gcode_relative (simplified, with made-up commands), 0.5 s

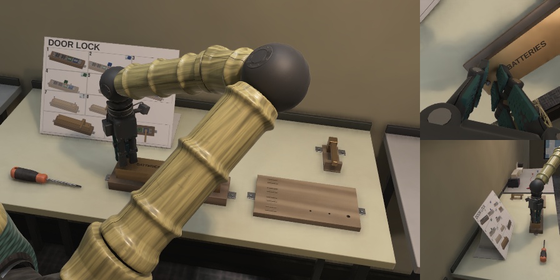R 614 -83 87, 2 -2 -100, -72 -69 0, 16. Base. Camera -261 -536 910, 76 19 -62, 28 -96 5

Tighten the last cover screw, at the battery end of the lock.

G91 G1 X2.5 Y10.8 Z0.0 A-0.4 B0.3 C58.0 S15.8
